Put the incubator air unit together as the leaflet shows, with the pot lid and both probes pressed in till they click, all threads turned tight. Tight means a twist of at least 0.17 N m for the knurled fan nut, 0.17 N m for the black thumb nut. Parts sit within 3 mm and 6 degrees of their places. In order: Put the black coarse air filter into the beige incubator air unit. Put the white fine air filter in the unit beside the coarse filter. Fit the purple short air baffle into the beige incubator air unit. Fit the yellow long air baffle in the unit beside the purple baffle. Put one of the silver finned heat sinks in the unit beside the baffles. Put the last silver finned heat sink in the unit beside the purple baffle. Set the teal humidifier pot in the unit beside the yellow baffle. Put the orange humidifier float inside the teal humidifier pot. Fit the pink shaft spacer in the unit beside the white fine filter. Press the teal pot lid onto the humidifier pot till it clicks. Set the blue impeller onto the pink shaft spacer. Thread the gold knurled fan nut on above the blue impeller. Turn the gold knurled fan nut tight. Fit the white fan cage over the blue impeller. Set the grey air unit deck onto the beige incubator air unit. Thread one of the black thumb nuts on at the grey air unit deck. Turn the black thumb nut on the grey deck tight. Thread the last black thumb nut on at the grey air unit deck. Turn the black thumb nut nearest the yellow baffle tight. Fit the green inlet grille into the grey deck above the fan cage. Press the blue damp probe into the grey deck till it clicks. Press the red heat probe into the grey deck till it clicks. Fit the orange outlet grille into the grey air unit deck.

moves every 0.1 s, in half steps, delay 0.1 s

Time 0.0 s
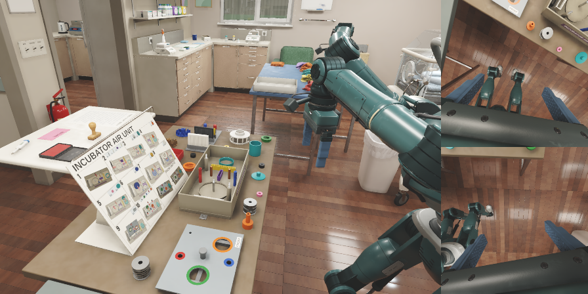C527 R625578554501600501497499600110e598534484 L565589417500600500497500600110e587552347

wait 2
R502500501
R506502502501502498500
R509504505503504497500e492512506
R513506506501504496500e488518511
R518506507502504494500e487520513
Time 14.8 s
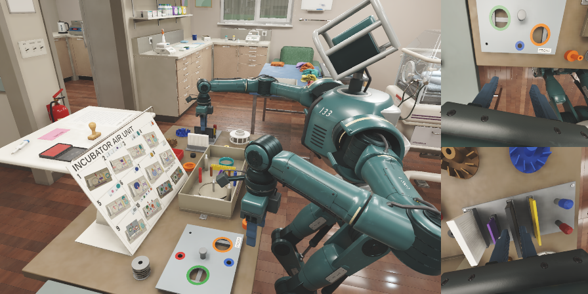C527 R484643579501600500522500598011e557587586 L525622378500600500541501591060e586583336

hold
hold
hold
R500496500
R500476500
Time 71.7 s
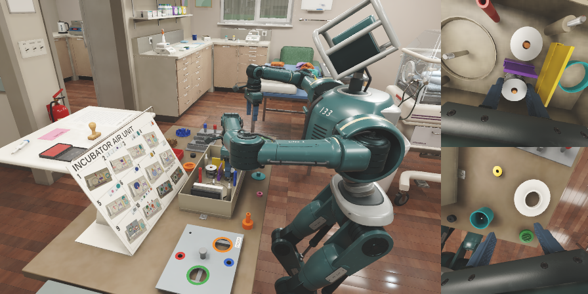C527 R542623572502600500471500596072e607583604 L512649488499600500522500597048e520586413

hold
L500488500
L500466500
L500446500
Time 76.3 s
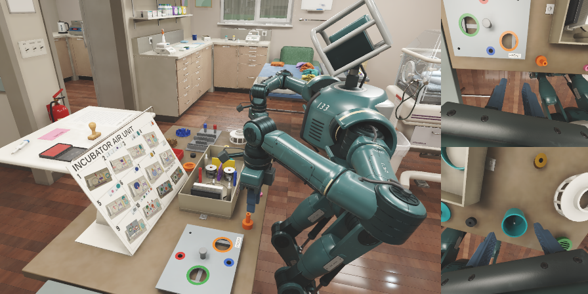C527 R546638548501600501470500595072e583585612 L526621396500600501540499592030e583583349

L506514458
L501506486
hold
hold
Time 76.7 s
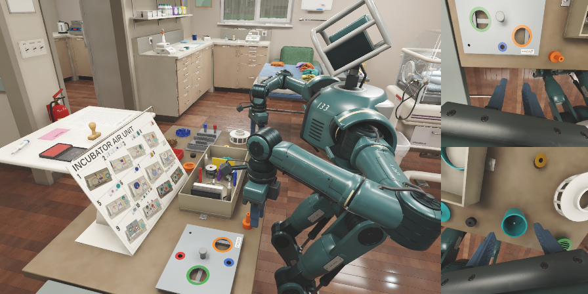C527 R546638548501600501470500595072e583585612 L527623391499600501541499591030e588583348

R500524500
R500546500
R500554500
R498544499
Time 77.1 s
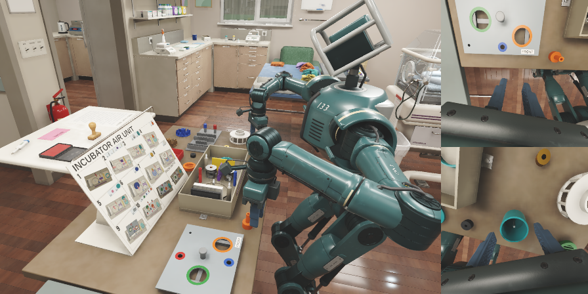C527 R546646548501600501470500595072e583588612 L527623391499600501541500591030e588583348

R501528498
hold
hold
hold
R500500500500500500477
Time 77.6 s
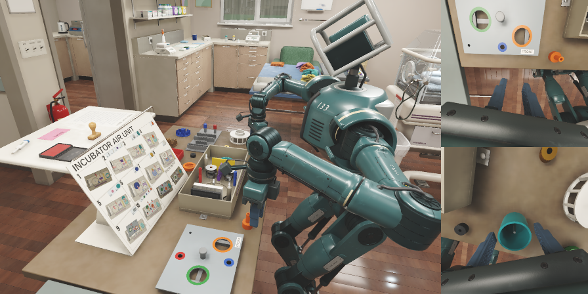C527 R546649548501600501470500595072e583589612 L527623391499600501541500591030e588583348

hold
hold
hold
hold
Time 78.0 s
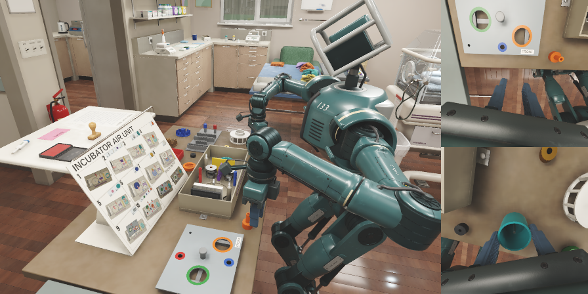C527 R546649548501600501470500595055e583589612 L527623391499600501541500591030e588583348

hold
R495480496501498498500
R488444490501496498500
R472416477500490500500
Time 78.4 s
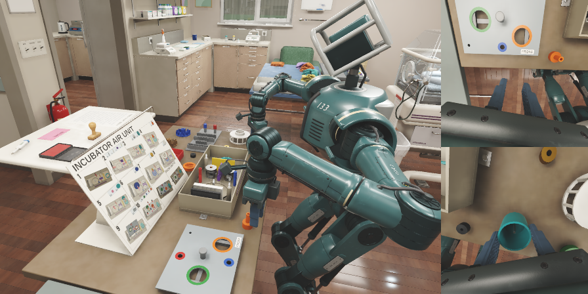C527 R545644547502600501469500595055e581588611 L527623391499600501541500591030e588583348

R455404463500480500500e438462472 Le500500500
R437408448500472500500
R426418436500468500500
R419440428500466500500
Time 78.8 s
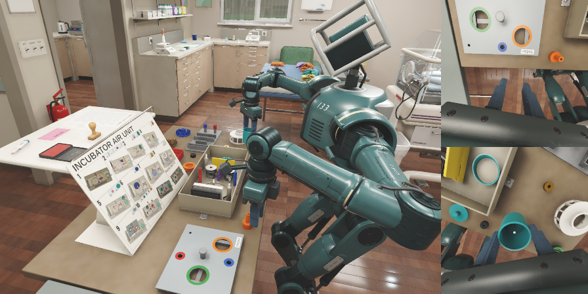C527 R532626537502600501452500588055e565580602 L527623391499600501541500591030e588583348

R412462424499462502500
R413500426499462502500
R426548436499466502500
R446584453499476502500e462534455
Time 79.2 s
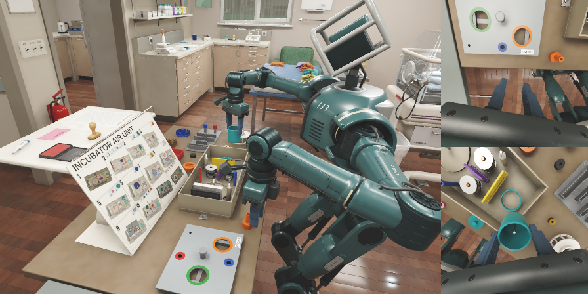C527 R515625522502600501431501572055e548580587 L527623391499600501541500591030e588583348

R471596476499488502500e481536479
R486580491e495532493
R497542500499498502500e502522501
R500510500
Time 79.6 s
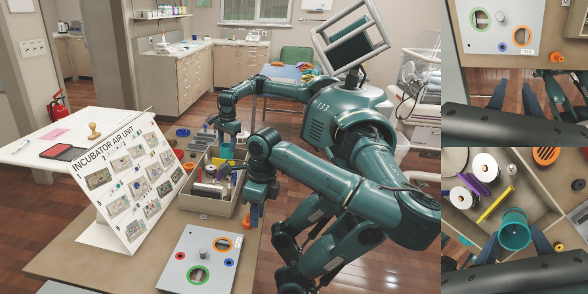C527 R511640518502600501427501568055e546586584 L526623391499600501541500591030e588583348

hold
hold
hold
R502510501 L500498500
R502518501
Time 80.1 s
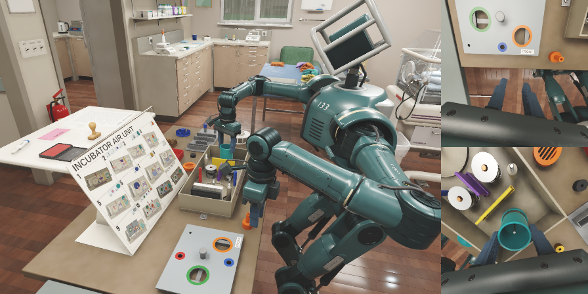C527 R511640518501600500426501568055e546587584 L527623391500600501541499591030e588583348

R502522501501500498500
R500518500
hold
hold
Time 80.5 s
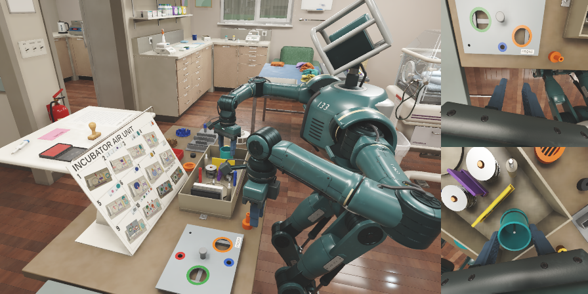C527 R511644518502600501426501568055e546588584 L527623391499600501541499591030e588583348

R500500500
hold
R500502500
R500510500
R500516500
R500514500
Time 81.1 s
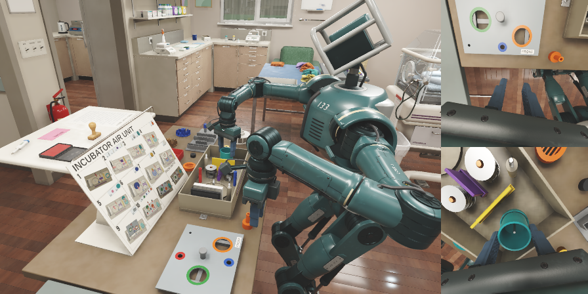C527 R511645518502600501426501568055e546589584 L527623391499600501541500591030e588583348

hold
hold
R500504500500500500510
R500504500500500500507
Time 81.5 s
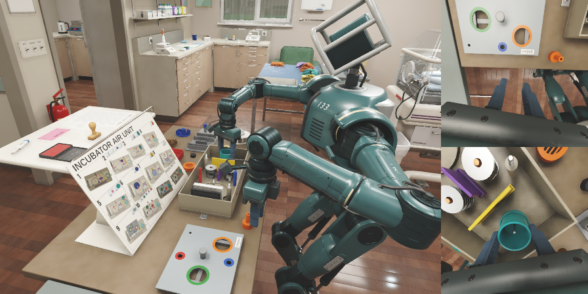C527 R511646518502600501426500568055e546589583 L527623391499600501541500591030e588583348

hold
hold
R500486500 L500500516500498500500
R500464500 L500500541500492500500
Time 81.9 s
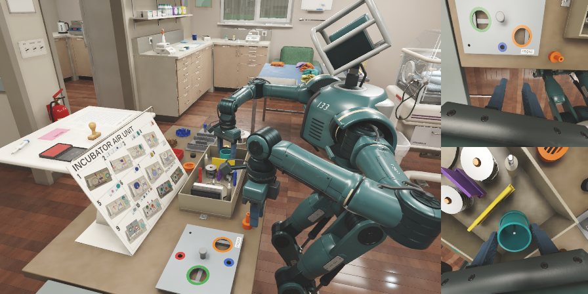C527 R511647518502600501426500568062e546589583 L527623391499600501541500591030e587583348

R507450516500504500500 L497510570500488500500
R523448545500510500500 L496528593500486500500
R535454573500516500500 L499546605498484499500
R541460591500522500500e535488539 L500556607498482499500e415500531
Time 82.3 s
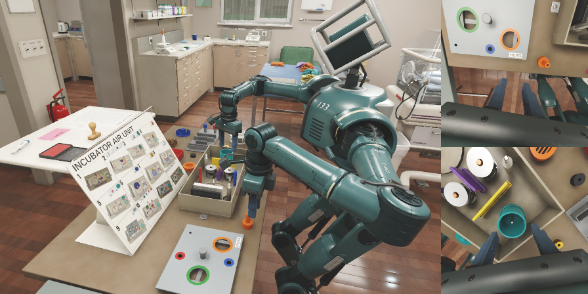C527 R514637524501600501430500571062e551585591 L526627407500600500533500594030e574583352

R548466599500524500500e581482575 L498558590500484500500
R549470603500524500500e596480579 L496552564502488501500
R551470605500524500500e600482567 L500538541e465510518
R551476602500524497500 L500520518e484514507
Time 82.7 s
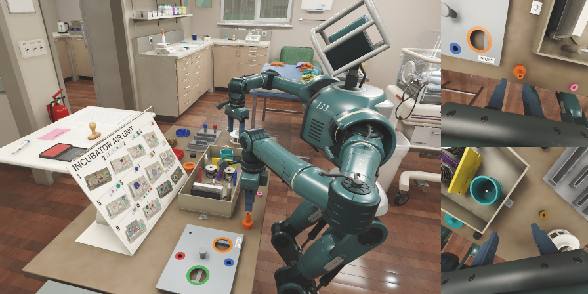C527 R524629545501600501443500582062e570582606 L526638424500600500523500597030e561583357

R549478603500524497500
R549476603500524500500
R549480603500524500500
R549484603501524498500
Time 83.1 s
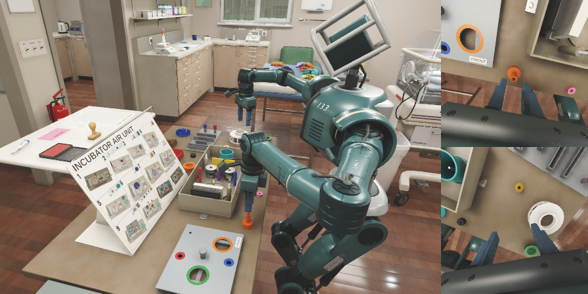C527 R535625566502600500458501591062e593582615 L526639425500600500523500597030e561584357

R543490593501520498500
R535500571500516500500
R521506546500510500500
R509504520
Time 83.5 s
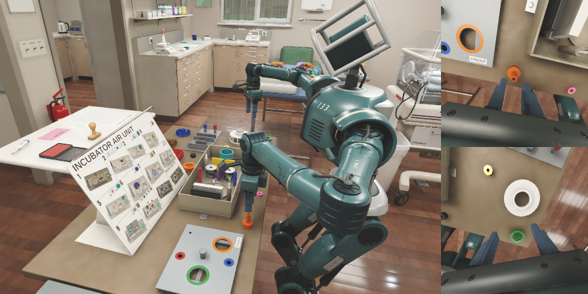C527 R543623583502600499471501596062e608583617 L526639425500600501523500597030e561584357

hold
hold
R500500500
hold
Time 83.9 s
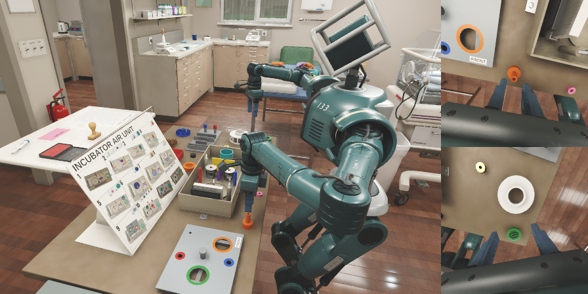C527 R544624584502600499471501596062e609583617 L526639425500600500523500597030e561584357

R500502500500502500469 L500512500
L501532498
R500500500 L500546497
L498546499
L500536500
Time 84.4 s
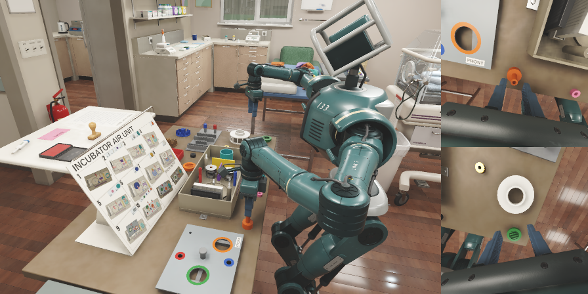C527 R544624584502600499472501596039e609583617 L526646424500600500523500597030e561587357

hold
L500504500
hold
hold
L500500500500498500479
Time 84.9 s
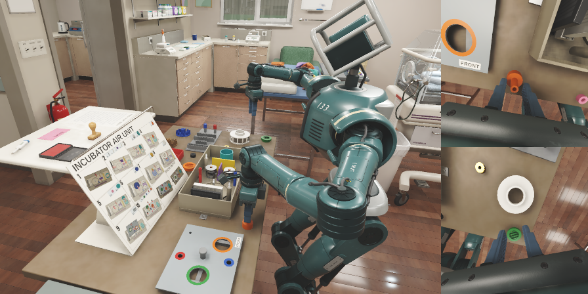C527 R544624584502600499472501596031e609583617 L526650425500600501523500597030e561588358

hold
hold
hold
hold
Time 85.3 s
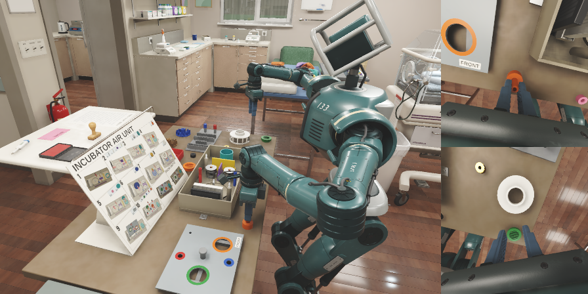C527 R544624584502600499472501596031e609583617 L526650425500600501522500597013e561588358

hold
L498482509
L494452526
L491428552
L487420572
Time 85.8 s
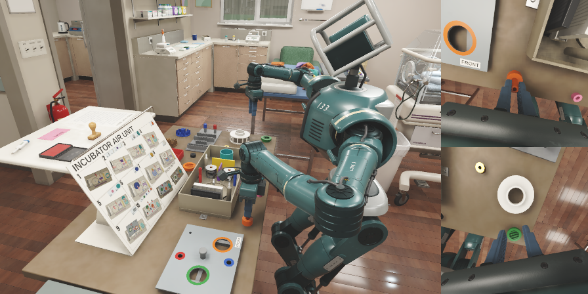C527 R544624584502600499472501596031e609583617 L525643428500600501522500597013e556586361

L484420588e419462570
L482424600e417456582
L483430602500500500500
L483436602
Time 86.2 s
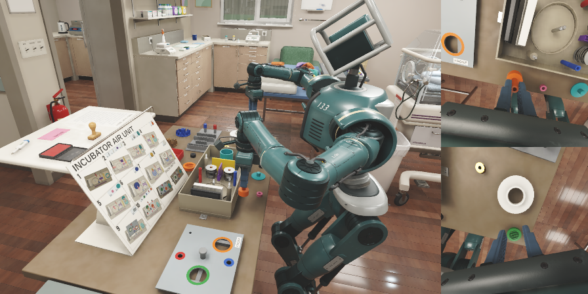C527 R544624584502600499472501596031e609583617 L522627447500600500522500597013e539578377

L482440607
L480446608
L479450613
L481456617
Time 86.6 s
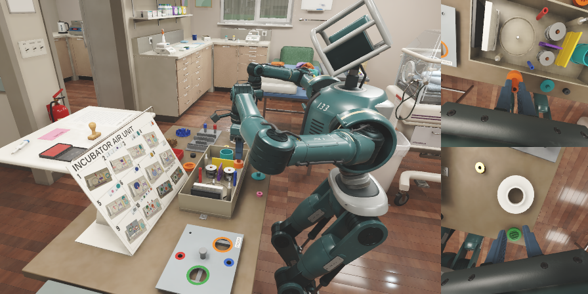C527 R544624584502600499472501596031e609583617 L518614470500600500522500598013e528571399

L480466618e477468616
L479476620
L479494620
L480518616
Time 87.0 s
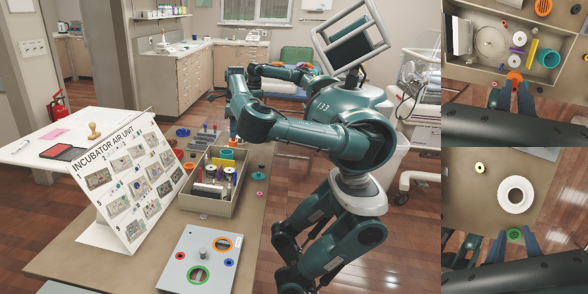C527 R544624584502600500472501596031e609583617 L515608495500600500522500598013e524566424

L481550604
L484580585
L487600557
L492608532
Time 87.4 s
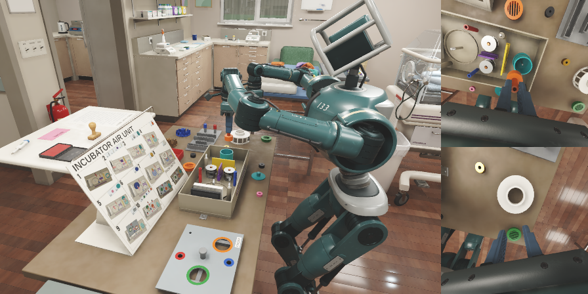C527 R544624585502600499472501596031e609583617 L512619515500600500522500598013e525573442

L495584512
L500542503
L500510500
hold
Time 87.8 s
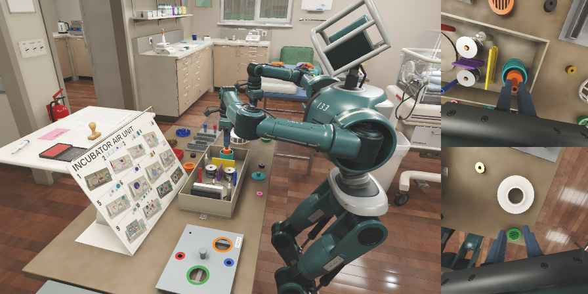C527 R544624584502600499472501596031e609583617 L511633518500600500522500597013e525578443

hold
hold
L498510499
L497518500
L497522500
